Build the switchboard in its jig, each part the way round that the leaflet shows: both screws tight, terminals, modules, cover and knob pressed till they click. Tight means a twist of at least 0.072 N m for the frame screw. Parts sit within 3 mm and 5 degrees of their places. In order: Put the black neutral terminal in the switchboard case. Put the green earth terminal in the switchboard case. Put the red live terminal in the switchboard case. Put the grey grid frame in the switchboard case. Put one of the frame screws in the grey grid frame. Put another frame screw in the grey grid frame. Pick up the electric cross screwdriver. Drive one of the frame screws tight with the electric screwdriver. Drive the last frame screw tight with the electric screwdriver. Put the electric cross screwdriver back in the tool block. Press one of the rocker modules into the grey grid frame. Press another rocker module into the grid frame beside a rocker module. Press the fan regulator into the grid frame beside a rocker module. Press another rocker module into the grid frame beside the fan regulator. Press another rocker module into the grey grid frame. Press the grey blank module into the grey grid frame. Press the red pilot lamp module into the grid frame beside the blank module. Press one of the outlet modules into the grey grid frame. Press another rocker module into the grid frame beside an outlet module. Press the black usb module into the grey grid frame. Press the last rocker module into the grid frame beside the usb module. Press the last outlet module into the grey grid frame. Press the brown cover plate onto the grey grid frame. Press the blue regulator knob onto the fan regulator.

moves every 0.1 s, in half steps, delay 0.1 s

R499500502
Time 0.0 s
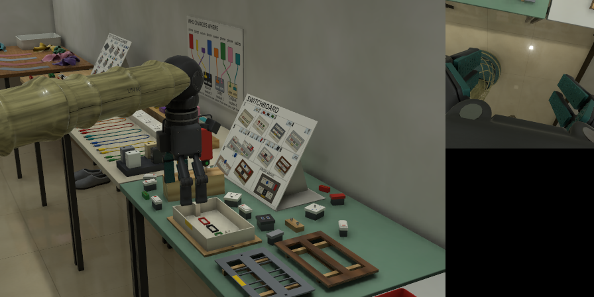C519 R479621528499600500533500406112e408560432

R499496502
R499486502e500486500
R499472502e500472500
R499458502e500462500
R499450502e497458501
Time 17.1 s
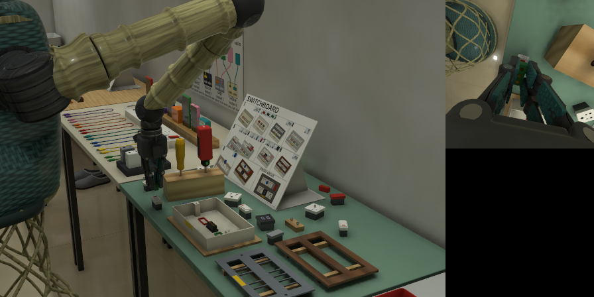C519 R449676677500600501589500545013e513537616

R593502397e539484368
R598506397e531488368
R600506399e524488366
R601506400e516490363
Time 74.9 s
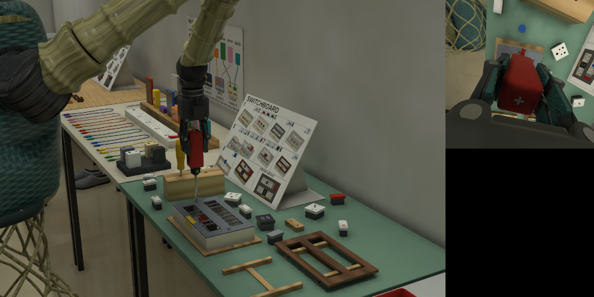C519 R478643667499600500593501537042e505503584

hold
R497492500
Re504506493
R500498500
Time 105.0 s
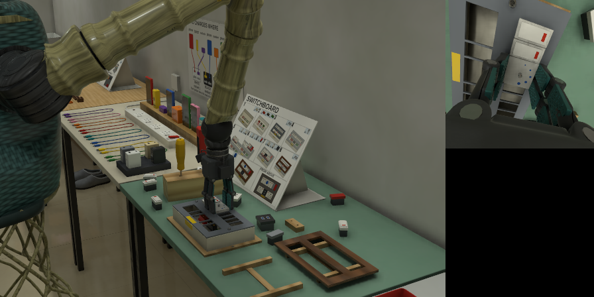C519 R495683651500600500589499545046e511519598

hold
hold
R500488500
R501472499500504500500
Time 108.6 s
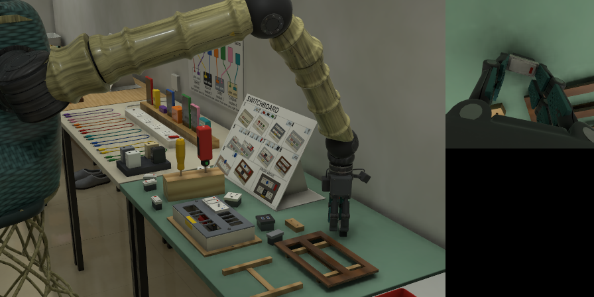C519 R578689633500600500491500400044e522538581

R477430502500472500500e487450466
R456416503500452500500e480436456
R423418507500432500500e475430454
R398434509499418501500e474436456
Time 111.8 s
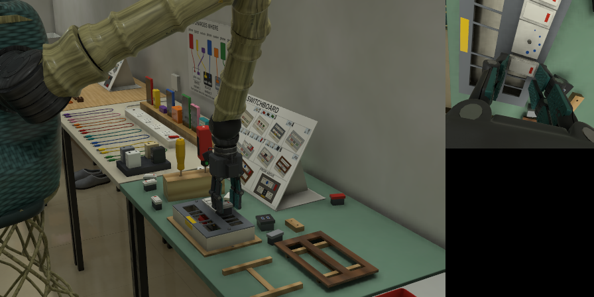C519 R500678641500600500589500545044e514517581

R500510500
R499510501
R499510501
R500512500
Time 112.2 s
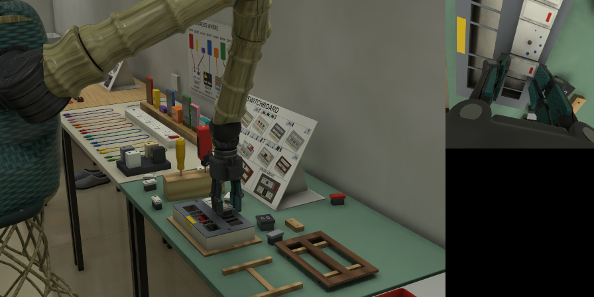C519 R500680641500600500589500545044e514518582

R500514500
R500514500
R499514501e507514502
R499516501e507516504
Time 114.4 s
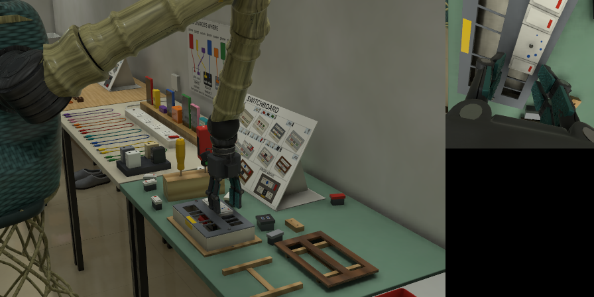C519 R496675643500600500584500554058e512515583

R412470562500438500500
R400482572499426501500e475488593
R395490576499420501500e477500597
R394498574501416501500e472506601
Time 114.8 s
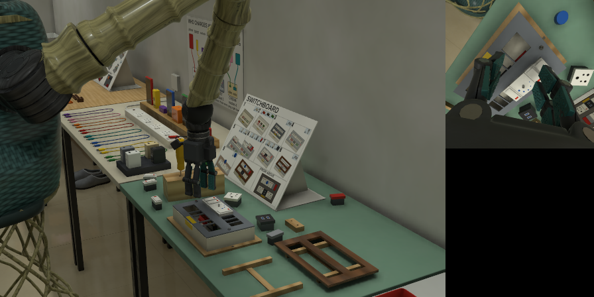C519 R476670658500600499545501589058e507511602

R395502573501416501500e465508605
R395508573501418501500e462516608
R398516573501424501500e460522608
R410528565501436501500e461532601
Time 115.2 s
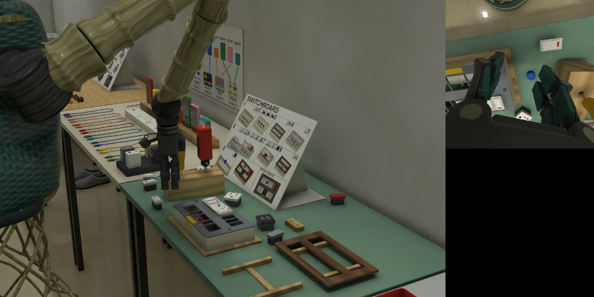C519 R453672674501600499485501599058e498514626

R428540552501450501500e467540587
R453544532501466501500e480542563
R480540514501482501500e494538537
R496528504
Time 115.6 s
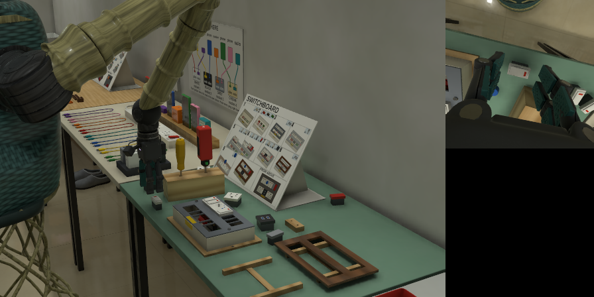C519 R442681682500600499458501591058e493522641

hold
R501502499500500500500
hold
hold
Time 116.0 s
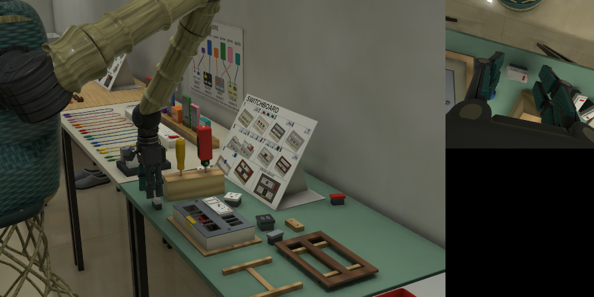C519 R442682682500600499457500590058e493524642

R501510501
R503528500
R500536500
R499528501501500499476
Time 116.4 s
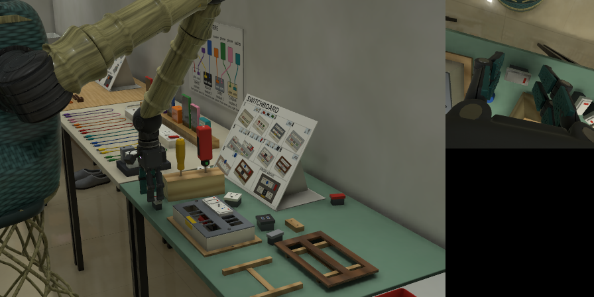C519 R443687682500600499458500591058e493528644

R499516499e507518504
Re509510497
hold
hold
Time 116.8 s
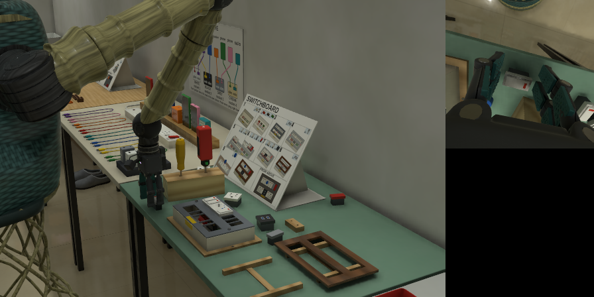C519 R443689681501600500458500591050e494530644

hold
hold
hold
R500482500500502500500
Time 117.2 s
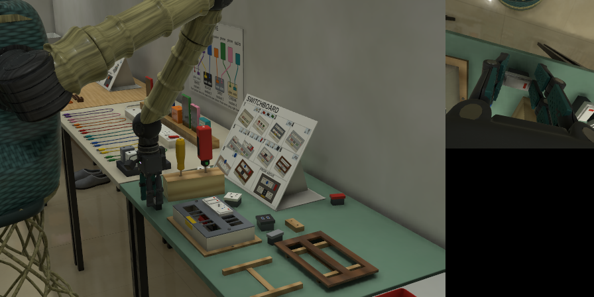C519 R443689681501600500458500591044e494530644

R503458497500508500500
R516432488499522501500
R534416475500540500500e517430420
R562420457500556500500
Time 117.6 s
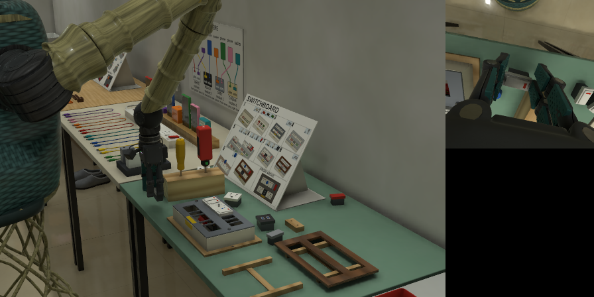C519 R446676679501600500473500596044e495518634

R587436441499568501500
R600454431499578501500e539458371
R605470427500582500500e536472373
R606482426499584499500e531482382
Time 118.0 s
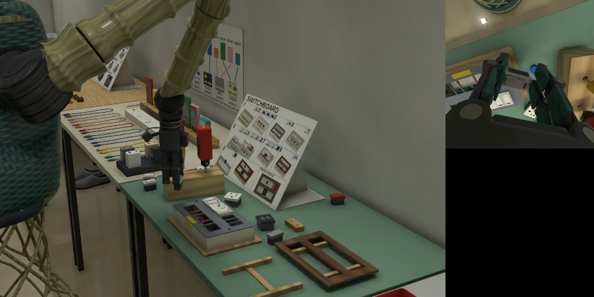C519 R466665665500600501528499596044e503509607

R609488426499584499500e525486387
R610498424499578499500e522494393
R605508427499572499500e519502407
R590522438499558499500
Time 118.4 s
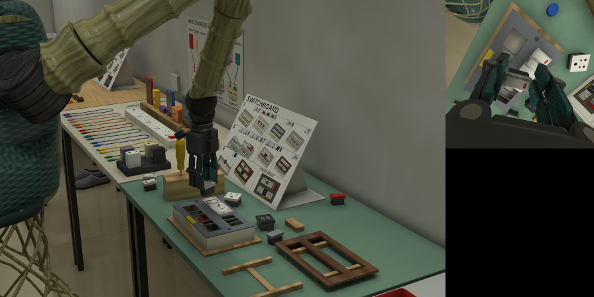C519 R489665649500600501577500564044e509508583

R570534452499544499500
R540540473499528499500
R514538492499514499500
R501522499e507516513
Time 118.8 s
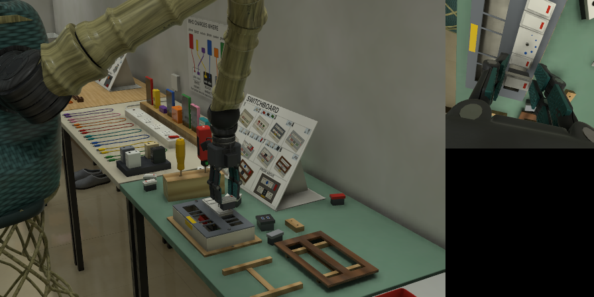C519 R499672642500600500589500545044e511512580

Re504510501
hold
R500500500
hold
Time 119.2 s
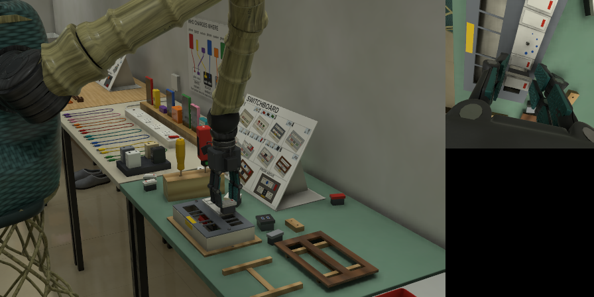C519 R499673642500600500589500545044e512513580

hold
hold
R499498501
hold
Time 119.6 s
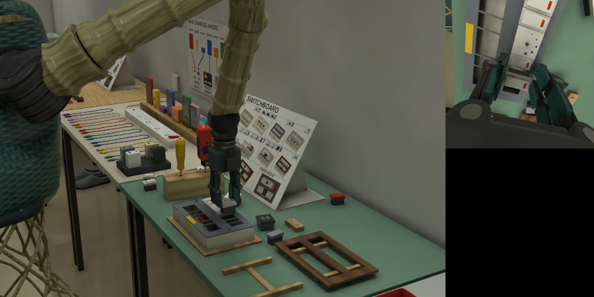C519 R499673642500600500589500545044e512513581

R500500503
hold
hold
R499500499
R500504497
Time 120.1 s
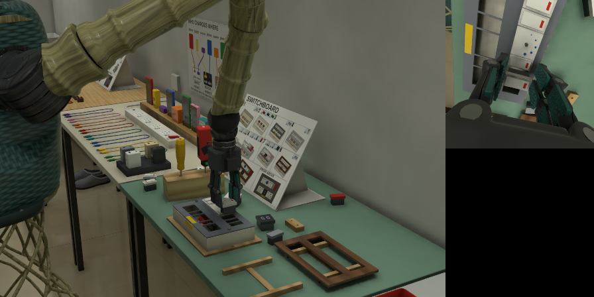C519 R499674642500600500589500545044e512513581

R500508497
R499510499
R497510500
R499510501
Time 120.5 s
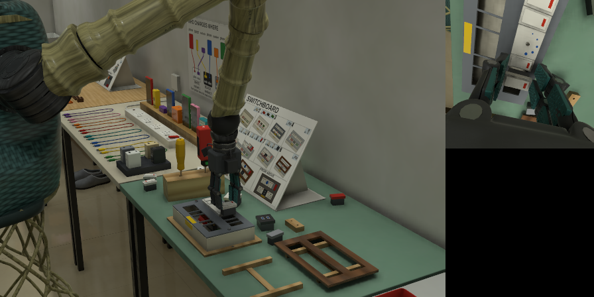C519 R499675642500600500589500545044e512515582

R500512500
R500512500
R499510499
R499510501
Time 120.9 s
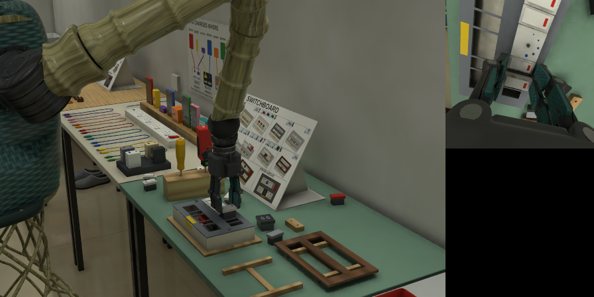C519 R499678642500600500589500545044e513516584

R499510501
R499510501
R499510501
hold
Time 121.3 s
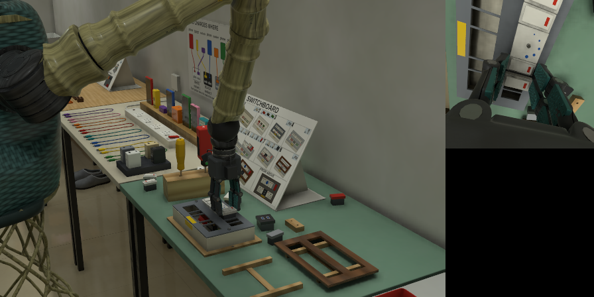C519 R499680642501600500589500545044e513517585

hold
hold
R497502500501500501510
R497502500501500501508
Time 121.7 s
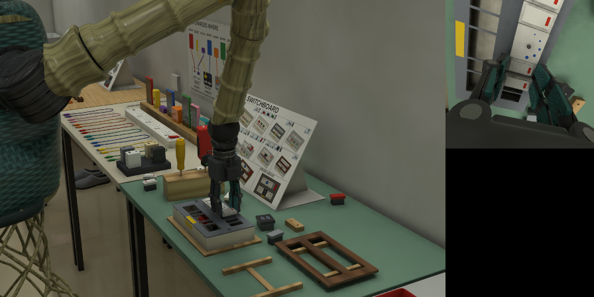C519 R499680642500600500589500545044e514518585

hold
hold
R500496500
R500488500
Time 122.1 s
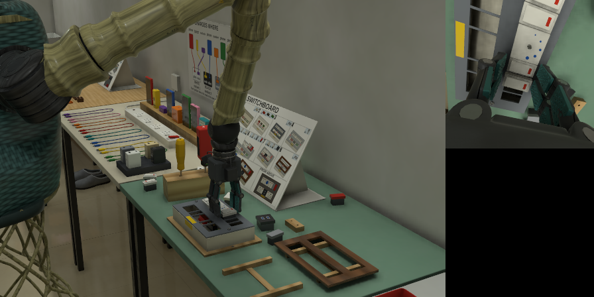C519 R499681642500600500589500545052e514518585

R501480499
R506484489e499490476
R510490476e501498469
R513496471e501498469
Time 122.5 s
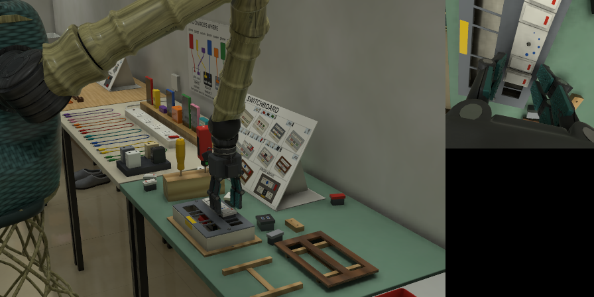C519 R500677640500600500589500545052e513516580

R515498472e501500472
R509500483e502502482
hold
hold
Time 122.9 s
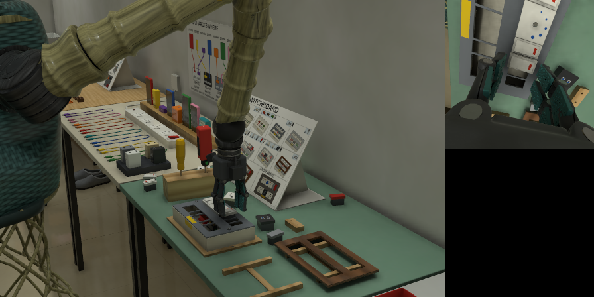C519 R502677635500600501589500545052e514516576

R500498503500500500460
R500500500500500500460
R500500500500500500460
R500500500500500500469
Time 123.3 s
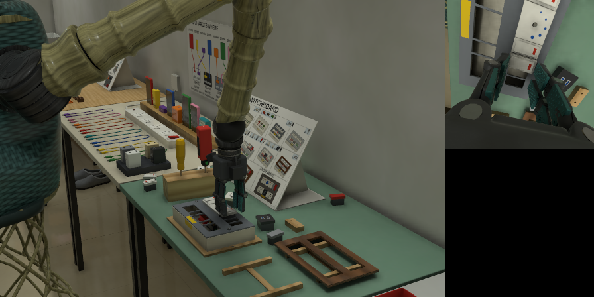C519 R502677635500600500589500545018e514516576

hold
hold
hold
hold
hold
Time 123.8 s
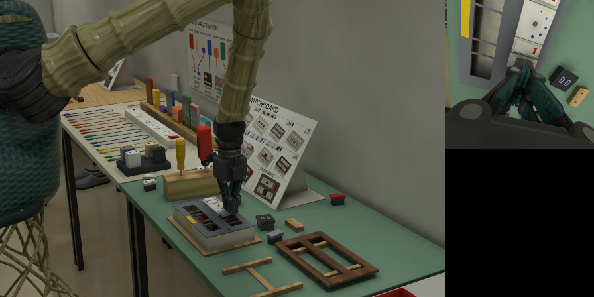C519 R503677635500600501589500545000e514516576

hold
R499498499
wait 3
R499502501
R499506501
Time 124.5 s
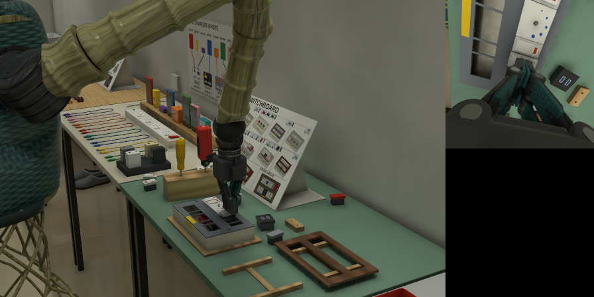C519 R502677635500600501589500545000e514516576

R499508501
R500510500
R500510500
R497512500
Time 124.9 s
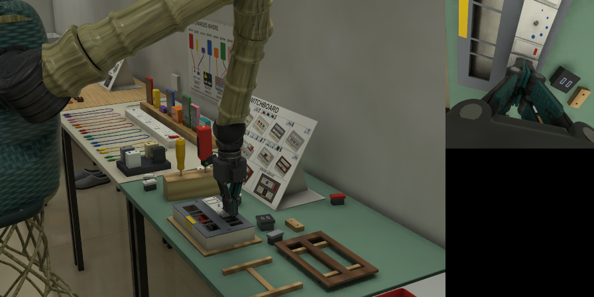C519 R503679635500600501589500545000e514517577

R497514500
R499518499
R499520499
R499520499497500500500
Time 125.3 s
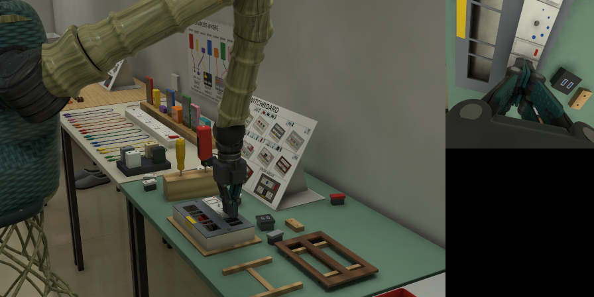C519 R502681635500600501589500545000e515518578

R497518500
R497522500
R501500501500500500500
R500500500499500501500
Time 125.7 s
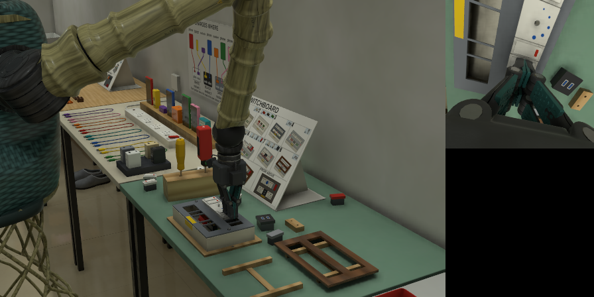C519 R503681635500600501589499545000e514518578

hold
hold
hold
hold
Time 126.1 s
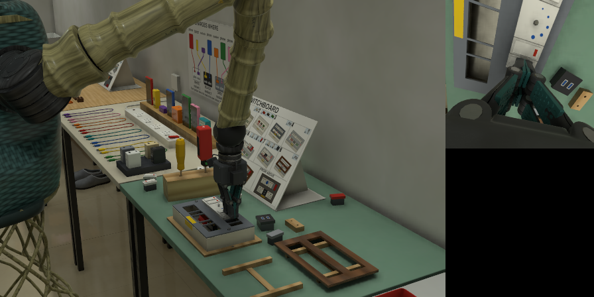C519 R503681635500600500589500545000e514518579

R500486497
R509470492497498500510
R537466478496494499509e494482453
R570472463494490497527e500494434
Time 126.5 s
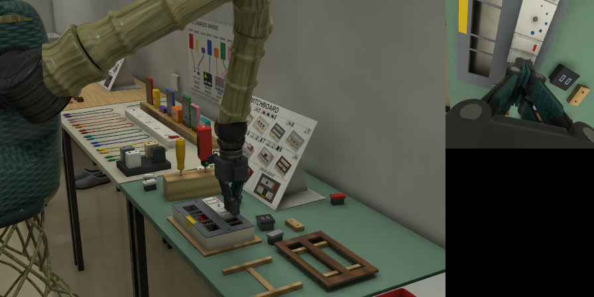C519 R506676633500600499588500547009e513514573

R599486450494484497500e503506428
R611500446493482496534e507516438
R600514451493484496500e509524458
R577524462493488496519e512528478
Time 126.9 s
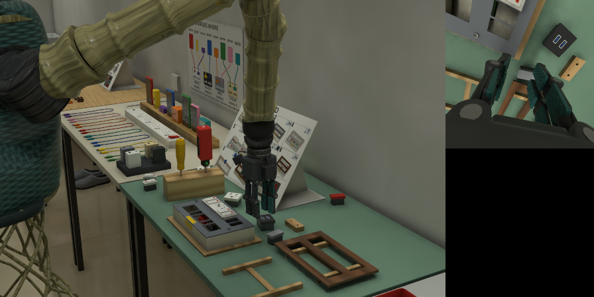C519 R528675622503600495582501557046e514518560

R543532478496492496500e513528499
R517534492e511520517
R504524499
hold
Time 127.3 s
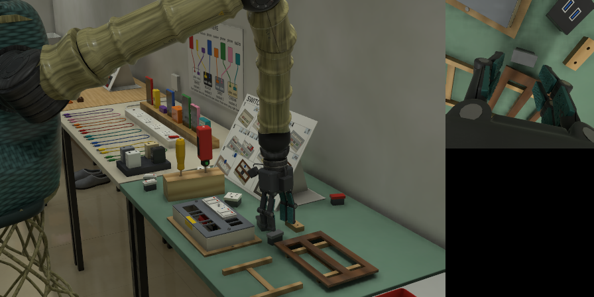C519 R534682619504600493580501560058e517523560

hold
hold
hold
R500518503500498500500
